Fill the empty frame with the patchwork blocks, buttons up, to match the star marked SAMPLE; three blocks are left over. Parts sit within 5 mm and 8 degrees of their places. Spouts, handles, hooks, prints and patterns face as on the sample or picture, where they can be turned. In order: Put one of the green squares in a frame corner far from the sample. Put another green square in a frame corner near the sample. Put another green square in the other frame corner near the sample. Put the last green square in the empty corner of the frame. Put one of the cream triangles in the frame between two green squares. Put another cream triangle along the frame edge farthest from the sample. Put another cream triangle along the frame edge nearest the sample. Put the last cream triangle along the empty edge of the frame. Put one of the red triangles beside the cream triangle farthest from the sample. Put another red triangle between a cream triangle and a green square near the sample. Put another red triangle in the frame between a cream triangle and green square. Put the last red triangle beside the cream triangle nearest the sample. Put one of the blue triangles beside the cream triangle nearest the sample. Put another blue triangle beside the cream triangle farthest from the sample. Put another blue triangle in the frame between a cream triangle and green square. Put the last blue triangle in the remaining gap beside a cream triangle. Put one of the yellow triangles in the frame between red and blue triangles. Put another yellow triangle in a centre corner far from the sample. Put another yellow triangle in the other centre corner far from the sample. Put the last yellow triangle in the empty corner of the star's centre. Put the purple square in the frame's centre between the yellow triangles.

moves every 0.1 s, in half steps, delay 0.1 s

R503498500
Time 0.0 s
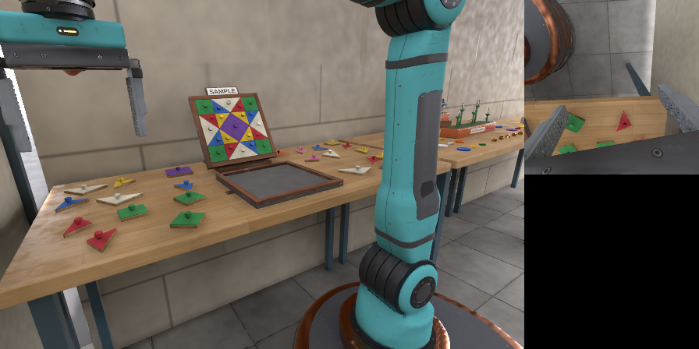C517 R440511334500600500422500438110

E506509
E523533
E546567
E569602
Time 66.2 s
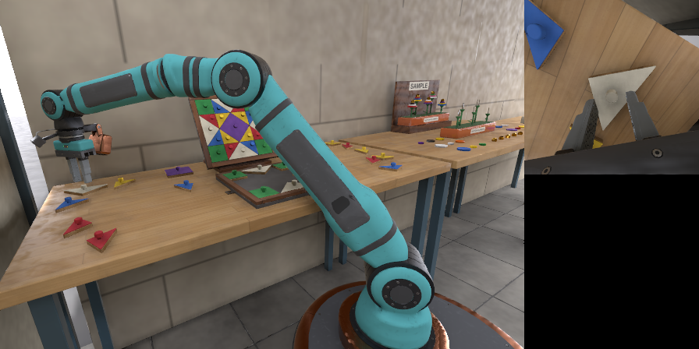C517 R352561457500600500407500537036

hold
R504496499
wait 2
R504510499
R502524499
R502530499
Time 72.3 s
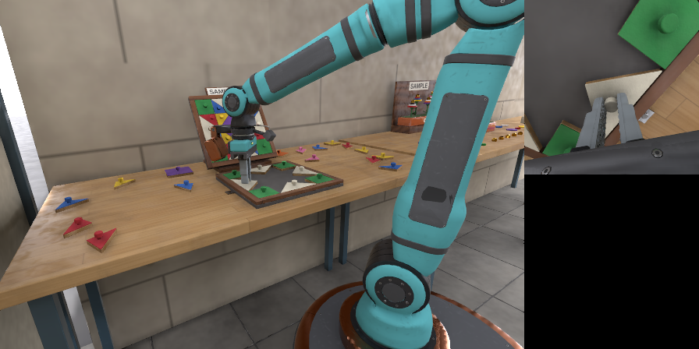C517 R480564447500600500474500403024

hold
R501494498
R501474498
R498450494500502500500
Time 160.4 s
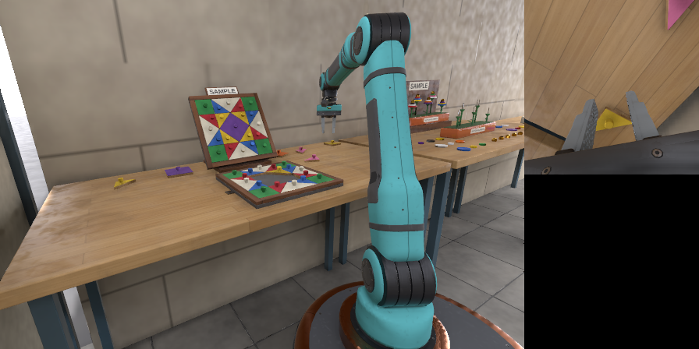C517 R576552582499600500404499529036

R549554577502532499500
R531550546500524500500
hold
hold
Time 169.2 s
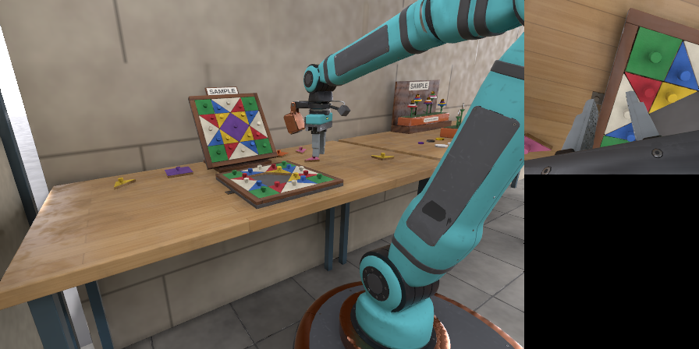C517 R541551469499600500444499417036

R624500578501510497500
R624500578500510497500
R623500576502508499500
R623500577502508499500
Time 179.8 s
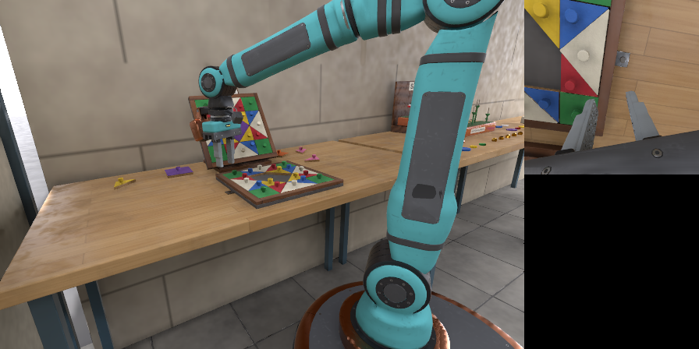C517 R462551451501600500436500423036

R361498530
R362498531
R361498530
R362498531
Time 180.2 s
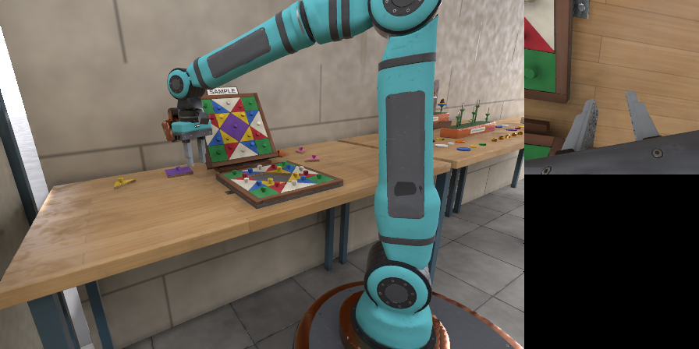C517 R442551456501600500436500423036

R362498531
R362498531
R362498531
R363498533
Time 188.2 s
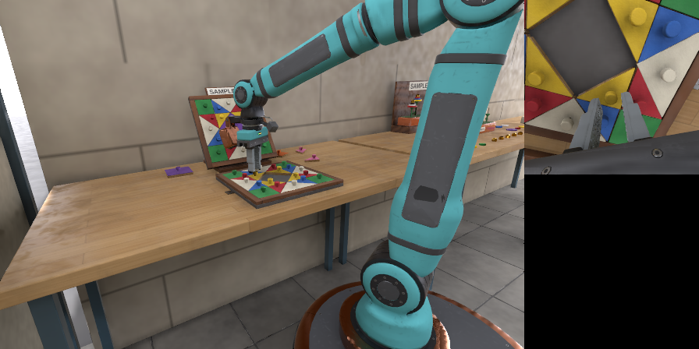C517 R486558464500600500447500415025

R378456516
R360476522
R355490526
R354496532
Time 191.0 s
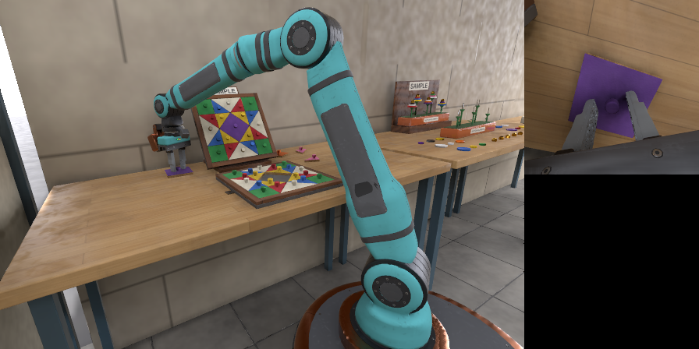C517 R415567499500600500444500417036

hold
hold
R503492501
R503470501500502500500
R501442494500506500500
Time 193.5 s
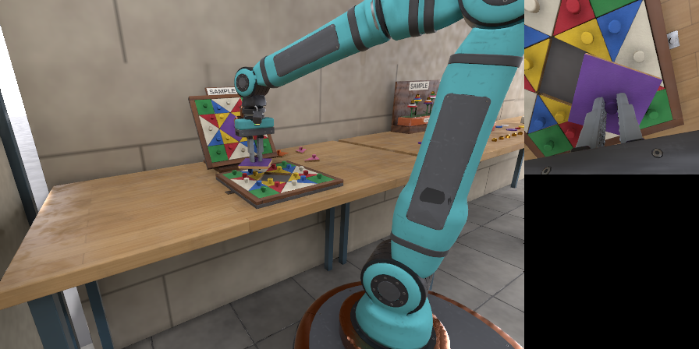C517 R491552460499600500406499466015

R554530496
R525516499500506500500
hold
hold
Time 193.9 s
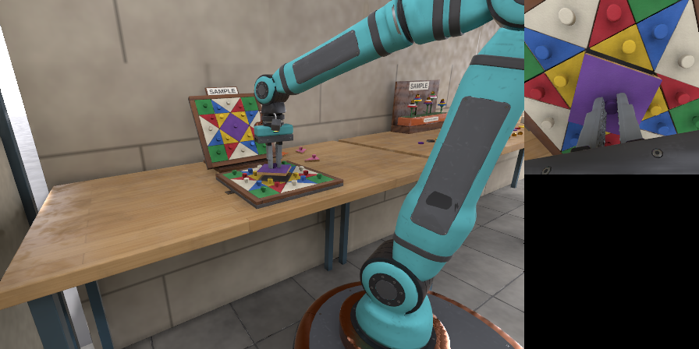C517 R503557459500600500403500474015

hold
R501508498
R501520498500502500500
R501528498
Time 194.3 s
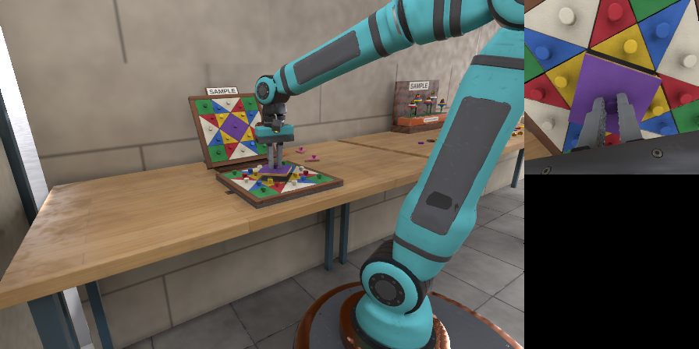C517 R503558459500600500403500475015

R501528498
R502522499
R502518499
R502512500
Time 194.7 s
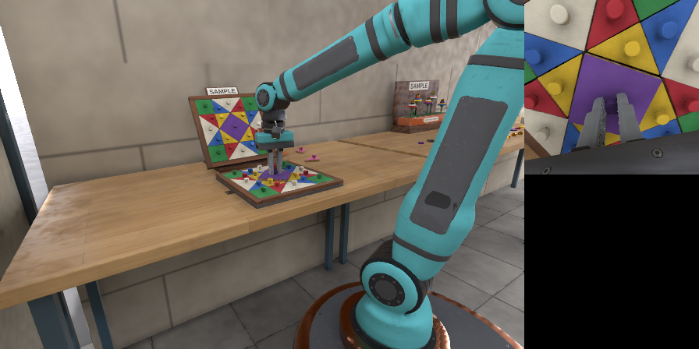C517 R503563459500600500403500475015

R500508498
hold
R500500498
hold
hold
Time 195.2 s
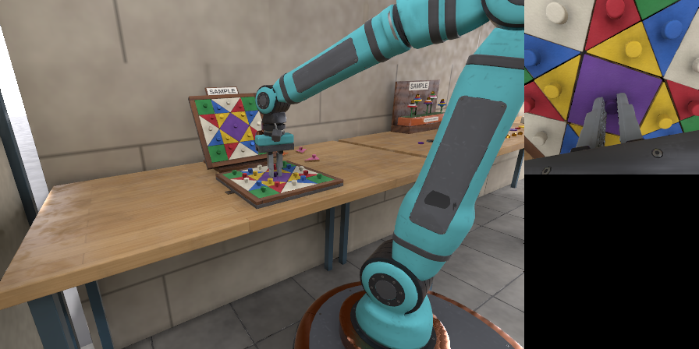C517 R503564459500600500403500475015

R502500499500500500510
hold
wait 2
R500488500
R500474500
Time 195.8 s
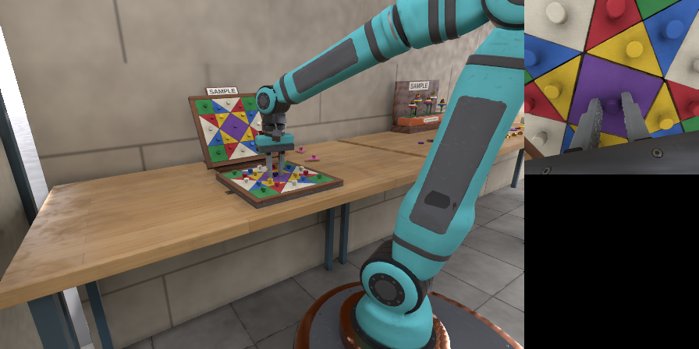C517 R503564459500600500403500475025

R500448498500500500511
R500420498
R500392498
R500374500
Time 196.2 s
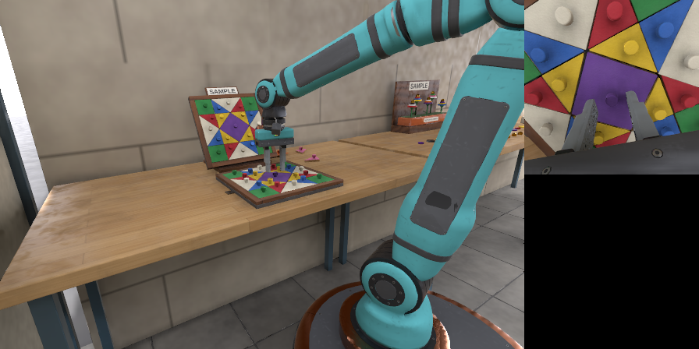C517 R503558459500600500403500475036

R500374498
R502388499
R502420499
R502454499
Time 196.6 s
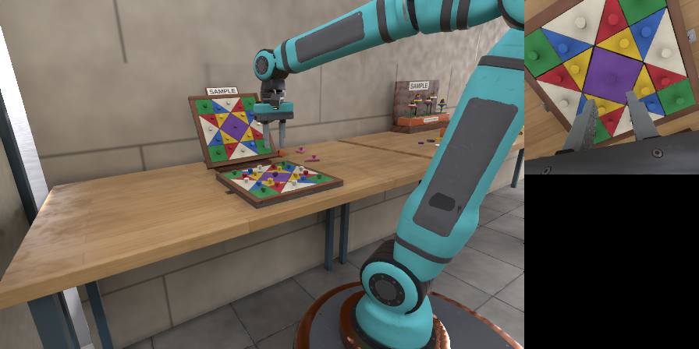C517 R503539459500600500403500475036

hold
hold
hold
hold
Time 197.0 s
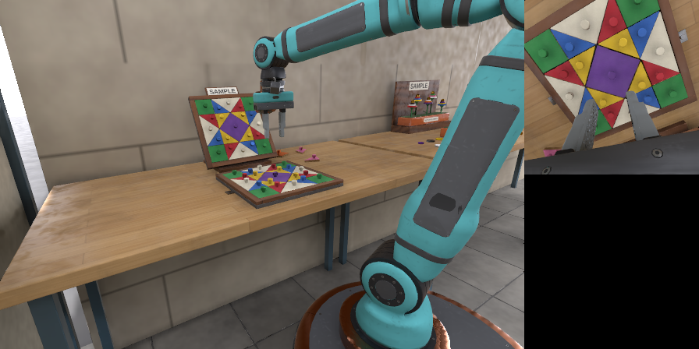C517 R503533459500600500403500475036

hold
hold
hold
hold
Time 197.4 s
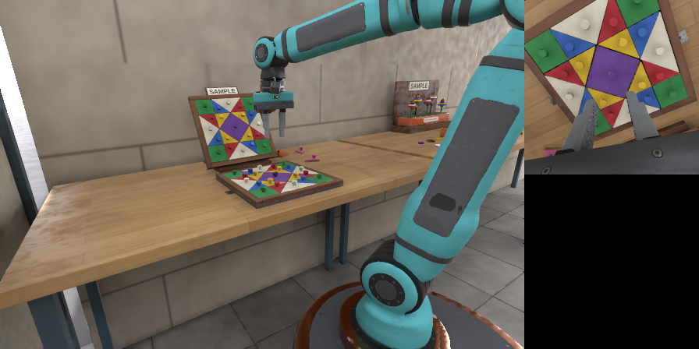C517 R503533459500600500403500475036

hold
hold
hold
hold
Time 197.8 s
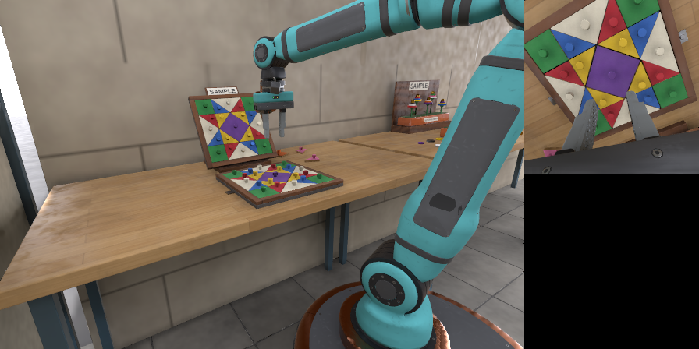C517 R503533459500600500403500475036

done
